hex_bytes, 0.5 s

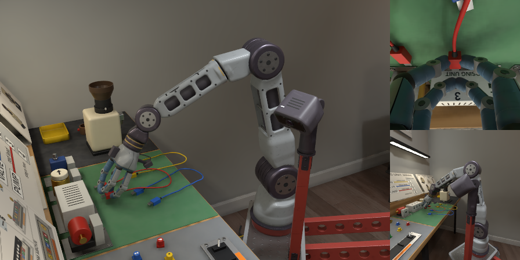R -272 659 1003, -51 81 -27, 47 0 -88, 10, tips 18 -13 145, 18 13 145, -18 5 146, -18 -4 146. Base. Camera 698, -1 42 91, 100 1 0

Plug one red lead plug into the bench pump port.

6EEB306648107FC817FFF800800800800800800800800800800800800800800800
